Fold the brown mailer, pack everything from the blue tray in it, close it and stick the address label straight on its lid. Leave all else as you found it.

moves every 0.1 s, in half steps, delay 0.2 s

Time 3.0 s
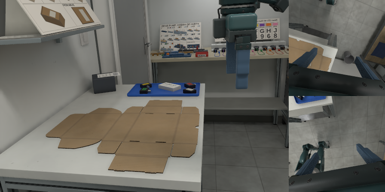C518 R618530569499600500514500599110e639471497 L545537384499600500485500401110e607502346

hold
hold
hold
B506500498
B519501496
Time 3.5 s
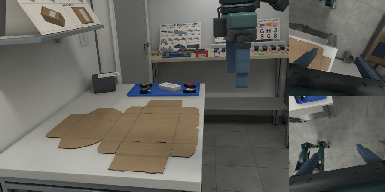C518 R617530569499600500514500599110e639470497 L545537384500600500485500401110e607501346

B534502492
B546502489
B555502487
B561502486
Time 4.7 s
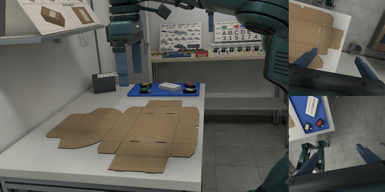C518 R577531581500600500522500597110e593470507 L489537403500600499477499403110e548501359

hold
hold
hold
hold
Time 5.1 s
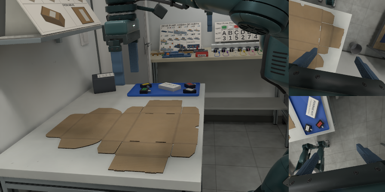C518 R577530582499600500522500597110e592470507 L489537404499600500477499403110e547501360

hold
hold
hold
R504502502499500498500
R509504506499498496500
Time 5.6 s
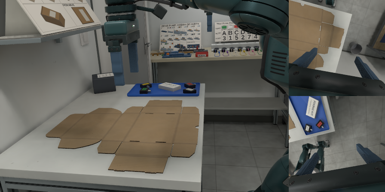C518 R576530582499600500522500597110e591470507 L488537404499600500477500403110e547501360

R513508508500498493500e487508506
R517510510500498490500e482512505
R523512513499496488500e480514509
R527512515498494487500e477516513
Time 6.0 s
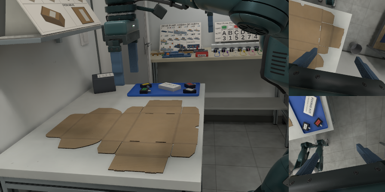C518 R578531583503600500521499598110e590470508 L488537404499600500477500403110e547501360

R533514516499496484500e473518514
R537514518499494481500e470522516
R542514519498494480500e466526518
R547512519496494476500e464530522
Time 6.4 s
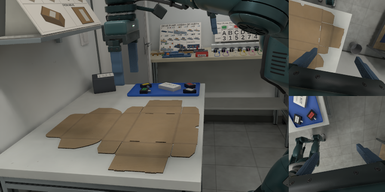C518 R585534586514599500518498598110e586473511 L488537404499600500477500403110e547501360

R552508520495492475500e461536522
R556506518495492472500e460540523
R560502517493492468500e460546523
R562496516492492467500e459552526
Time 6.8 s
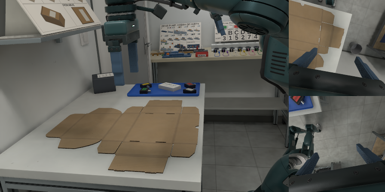C518 R595536590530595498512498599110e578480515 L488537404499600500477500403110e547501360

R561490514491490465500e459556526
R562484509488492462500e459562526
R561476507486492459500e459570528
R557466502483492458500e462574529
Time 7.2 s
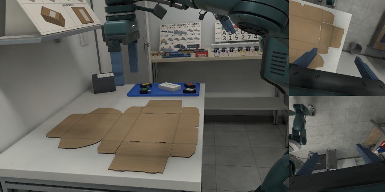C518 R608535593553585495506502600110e570490520 L488537404499600500477500403110e547501360

R550458499483494458500e466578528
R543452495482496456500e470584528
R534444489480498453500e475590527
R521438485477500453500e480596528
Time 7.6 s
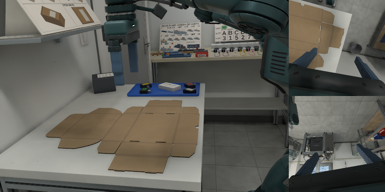C518 R619528594576564490503512599110e562505526 L488537404499600500477500403110e547501360

R508434480476502451500e486602529
R493432476476504451500e493602525
R475432471476506451500e499606520 Le498500501
R457436466476510451500e508606522
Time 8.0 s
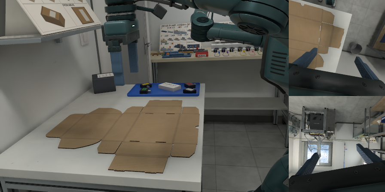C518 R623515590593532482510526596110e558524532 L488537404499600500477500403110e547501360

R441444460478512450500e515610519
R425454457478514450500e524612517
R409466453480518450500e534610518
R395474443485520450500e544608518
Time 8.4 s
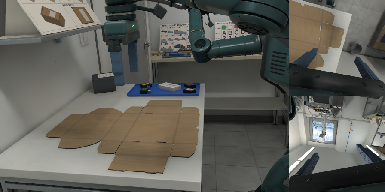C518 R613502583596493473528535589110e559547536 L488537404499600500477500403110e547501360

R390476432499518452500e549592522
R401468423519510458500e544558528
R416456417534500462500e536528538
R431452414542494466500e528506541
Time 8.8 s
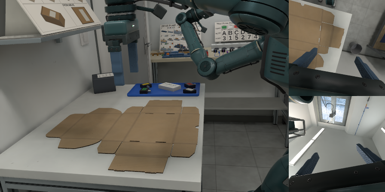C518 R591496570584460463550526583110e567568539 L488537404499600500477500403110e547501360

R435460409547492466500e525496543
R434474407547492466500e525494543
R432492408546492464500e527494542
R429508408544492462500e528492541
